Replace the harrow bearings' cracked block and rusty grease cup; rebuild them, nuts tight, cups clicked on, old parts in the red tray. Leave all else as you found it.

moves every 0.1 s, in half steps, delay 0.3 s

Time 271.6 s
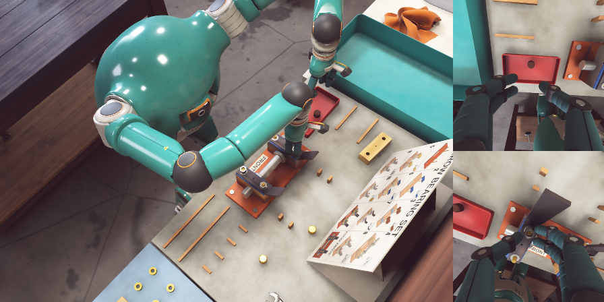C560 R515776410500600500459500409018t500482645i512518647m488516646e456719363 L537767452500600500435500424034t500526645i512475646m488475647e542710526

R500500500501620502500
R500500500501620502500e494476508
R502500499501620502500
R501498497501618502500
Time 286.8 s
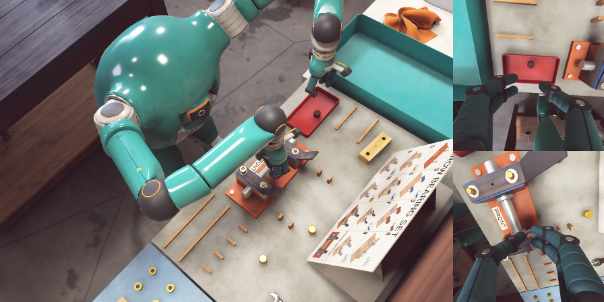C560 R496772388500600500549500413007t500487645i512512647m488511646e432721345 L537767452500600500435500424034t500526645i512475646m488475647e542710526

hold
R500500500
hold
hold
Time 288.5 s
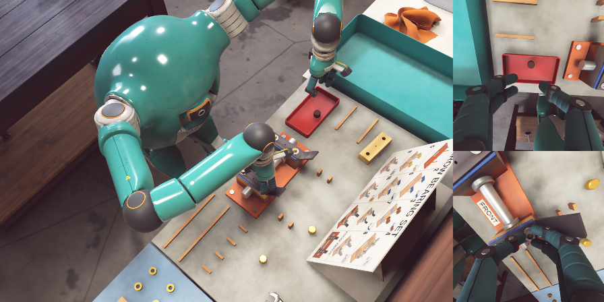C560 R492777384500600500539500408007t500487645i512511646m488510646e429724343 L537767452500600500435500424034t500526645i512475646m488475647e542710526

Rt500497500i500504500m500504500
Rt500496500i500506500m500506500
R500500500t500486500i500515500m500516500
Rt500484500i500518500m500518500
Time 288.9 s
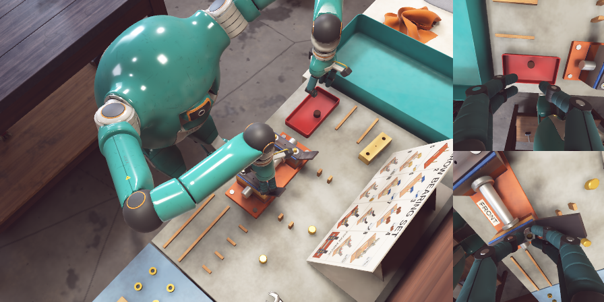C560 R492777384500600500539500408012t500485645i512514646m488513646e429724342 L537767452500600500435500424034t500526645i512475646m488475647e542710526

Rt500487500i500520500m500514500
Ri500519500
Ri500519501
Ri500519501
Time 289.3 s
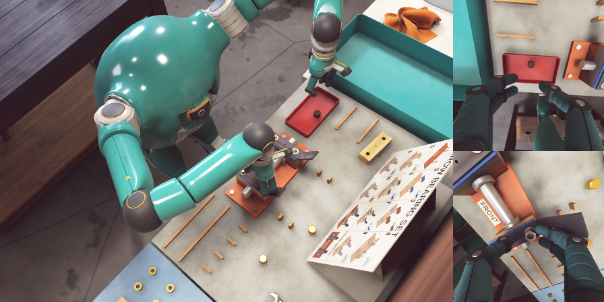C560 R492777384500600500539500408038t500470645i512522645m488529646e429724343 L536767453500600500435500424034t500526645i512475646m488475647e542710526

Ri500519501
Ri500519501
R504500492i500519502
R506492492i500519502
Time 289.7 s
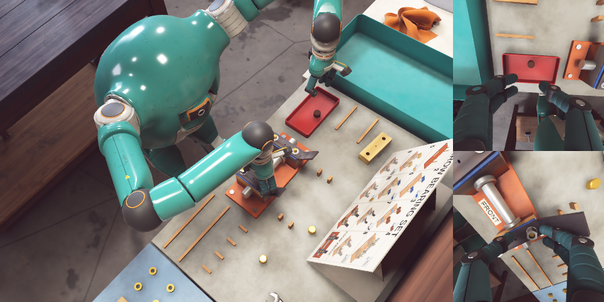C560 R492777385500600500539500408044t500468645i512526645m488531646e429723343 L536767453500600500435500424034t500526645i512475646m488475647e542710526

R507484496500504500500i500519502
R516478511500518500500i500518502
R527478529503534501500
R541486552503558501500e547476535
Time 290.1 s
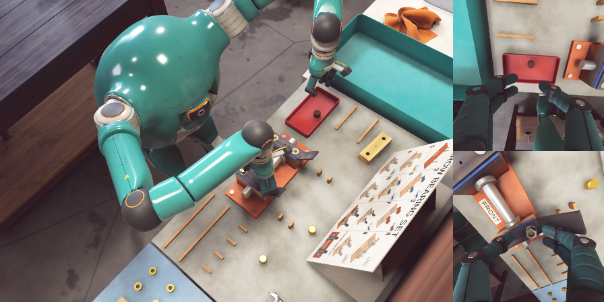C560 R492775384500600499538499408047t500468645i512532646m488531646e429722343 L536767452500600500435500424034t500526645i512475646m488475647e542710526

R553496569500578500500i500504500
R556498578498586501500i500495500
R556498578499586503500i500487499
R551498570498580501500i500487499
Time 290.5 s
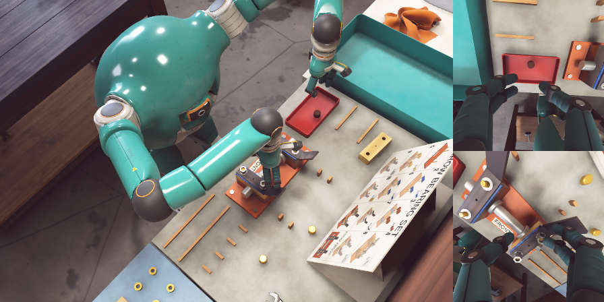C560 R500772394500600500499500400054t500468645i512546647m488531646e439718350 L537767452500600500435500424034t500526645i512475646m488475647e542711526

R541502560498568501500i500490499
R526510540500544500500i500495500
R513518521500524500500e515494520
R506512506e502496506
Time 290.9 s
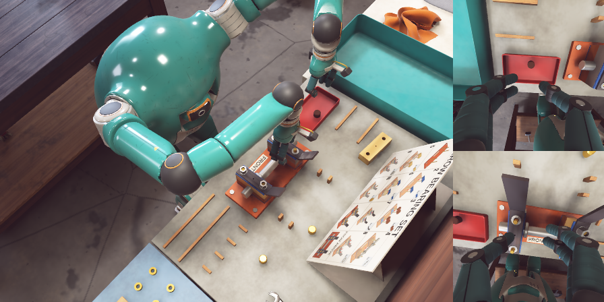C560 R511772410498600498444498417048t500468645i512534646m488531646e453715363 L537767452500600500435500424034t500526645i512475646m488475647e542711526

hold
hold
hold
R499514498
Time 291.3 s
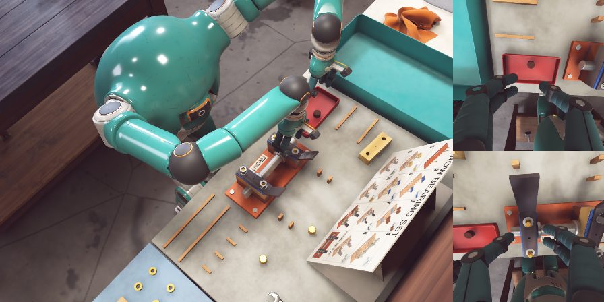C560 R513774412498600499435498424047t500468645i512531647m488531646e455714365 L537767452500600500435500424034t500526645i512475646m488475647e542711526

R499526498
R500530500
R500528500
R498526501
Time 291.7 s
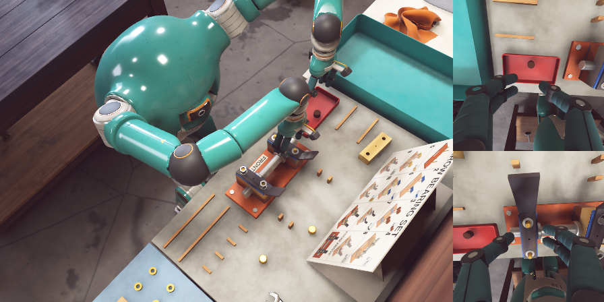C560 R513777412498600498435498424047t500468645i512531647m488531646e455716365 L537767452500600500435500424034t500526645i512475646m488475647e542711526

R500522500
R500512500
hold
R500500500
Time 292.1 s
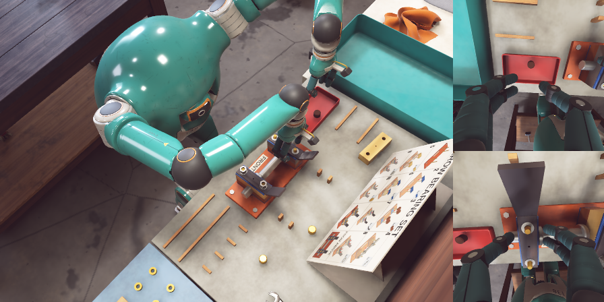C560 R513782412498600499435498424047t500468645i512531647m488531646e456718364 L537767452500600500435500424034t500526645i512475646m488475647e542711526

hold
Rt500504500i500496500m500496500
Rt500505500i500495500
Ri500495500m500496500
Rt500505500i500495500m500496500
Rt500505500i500495500m500496500
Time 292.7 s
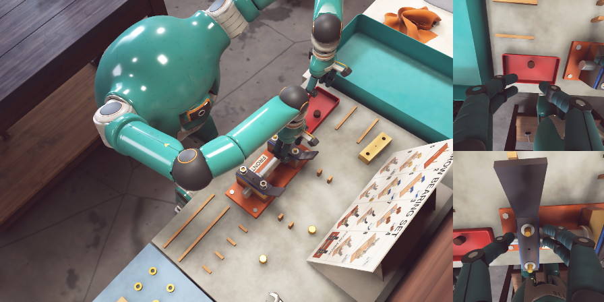C560 R513783412498600499435498424042t500470645i512529647m488529646e456719364 L537767452500600500435500424034t500526645i512475646m488475647e542711526

Rt500505500i500495500m500496500
Rt500499500i500499500m500496501
Rt500502499i500498499m500500501
Rt500511497i500492498m500494499
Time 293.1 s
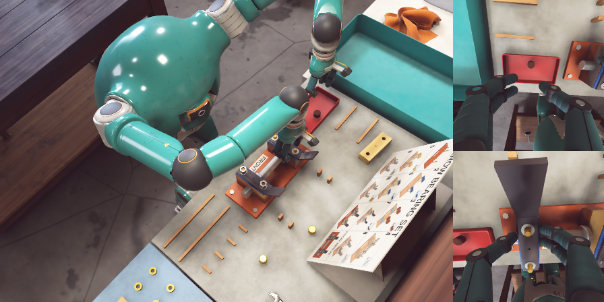C560 R513783412498600499435498424034t500474646i512525647m488525647e456719364 L537767452500600500435500424034t500526645i512475646m488475647e542711526

Rt500520493i500486496m500488496
Rt500525490i500481493m500482493
R500494500
R500486500i500480494m500482494
R500480500
R500480500
R500480500
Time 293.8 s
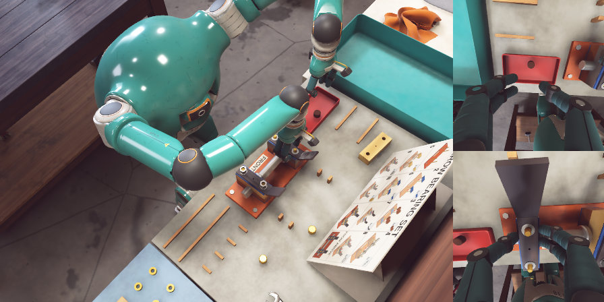C560 R513782412498600499435498424030t500476645i512523646m488524646e456718364 L537767452500600500435500424034t500526645i512475646m488475647e542711526

R500480500
R500480500
R501482502
hold
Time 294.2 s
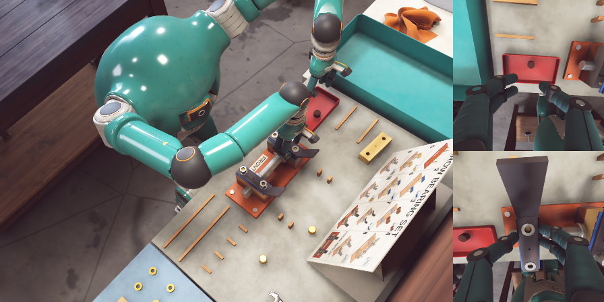C560 R513778412498600499435498424030t500476645i512523647m488523646e455717364 L537767452500600500435500424034t500526645i512475646m488475647e542711526

R500496500
hold
hold
R494478494 Lt500509501i500491501m500491500
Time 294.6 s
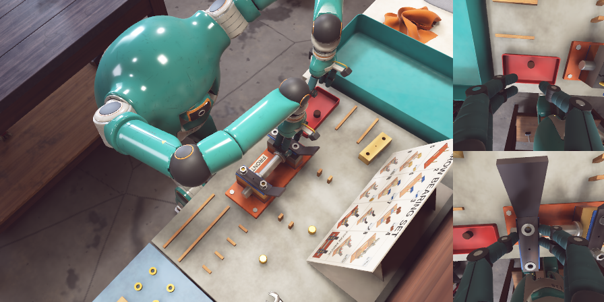C560 R513776412498600499435498424030t500476645i512523647m488523646e455716365 L537767452500600500435500424034t500526645i512475646m488475647e542711526

R487460485 L497500497500496500500t500518501i500483501m500483500
R476464472 L488500483500480500500t500525500i500475500m500475500
R468482462 L476500466500460500500t500527500i500473500m500472500
R464492455 L463500445500438500500t500525499i500473499m500472499
R463496453 L451500430500420500500t500517500i500481499m500481499e497464423
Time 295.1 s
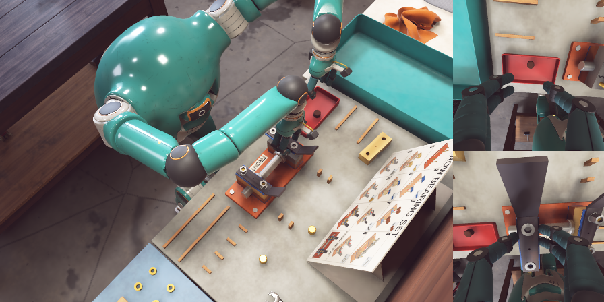C560 R510770409499600498435498424030t500476645i512523647m488523646e451713362 L536767451499600500440500420063t500541646i512461647m488461647e542710525

R464498455 L445500424500412500500t500512499
R464498455 L445498424500408500500
R464498455e452494470 L447500423500408500500
R463496453 L447500423499408498500t500501500
